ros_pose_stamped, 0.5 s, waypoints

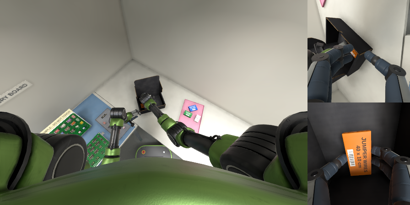R 540 76 22, 0 0 -100, -96 -28 0, 44, tips 0 -30 145, 12 30 147, -12 31 146. L 397 131 120, 43 -56 -71, -43 56 -71, 22, tips 0 20 145, 12 -19 147, -12 -20 147. Base. Head 0 63. Camera 96 1 938, 45 0 -89, 0 -100 0
right_pose: {position: {x: 0.5397, y: 0.0760, z: 0.0217}, orientation: {x: 0.798, y: -0.602, z: -0.001, w: 0.001}}
right_gripper: {position: 0.0435}
right_thumb: {thumb_x: 0.0000, thumb_y: -0.0301, thumb_z: 0.1450}
right_index: {index_x: 0.0115, index_y: 0.0304, index_z: 0.1468}
right_middle: {middle_x: -0.0115, middle_y: 0.0305, middle_z: 0.1465}
left_pose: {position: {x: 0.3975, y: 0.1313, z: 0.1200}, orientation: {x: -0.299, y: 0.875, z: -0.361, w: 0.125}}
left_gripper: {position: 0.0223}
left_thumb: {thumb_x: 0.0000, thumb_y: 0.0201, thumb_z: 0.1454}
left_index: {index_x: 0.0115, index_y: -0.0190, index_z: 0.1468}
left_middle: {middle_x: -0.0115, middle_y: -0.0195, middle_z: 0.1466}
base: {forward: 0.0000, left: 0.0000, turn_left: 0.000}
head: {pan: -0.001, tilt: 1.099}

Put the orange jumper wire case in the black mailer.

right_pose: {position: {x: 0.5393, y: 0.0755, z: 0.0203}, orientation: {x: 0.798, y: -0.602, z: -0.001, w: 0.001}}
right_gripper: {position: 0.0547}
right_thumb: {thumb_x: 0.0000, thumb_y: -0.0371, thumb_z: 0.1452}
right_index: {index_x: 0.0115, index_y: 0.0366, index_z: 0.1469}
right_middle: {middle_x: -0.0115, middle_y: 0.0367, middle_z: 0.1466}
left_pose: {position: {x: 0.3979, y: 0.1314, z: 0.1198}, orientation: {x: -0.299, y: 0.875, z: -0.361, w: 0.126}}
left_gripper: {position: 0.0229}
left_thumb: {thumb_x: 0.0000, thumb_y: 0.0202, thumb_z: 0.1454}
left_index: {index_x: 0.0115, index_y: -0.0191, index_z: 0.1468}
left_middle: {middle_x: -0.0115, middle_y: -0.0199, middle_z: 0.1466}
base: {forward: 0.0002, left: 0.0000, turn_left: 0.000}
head: {pan: 0.002, tilt: 1.099}
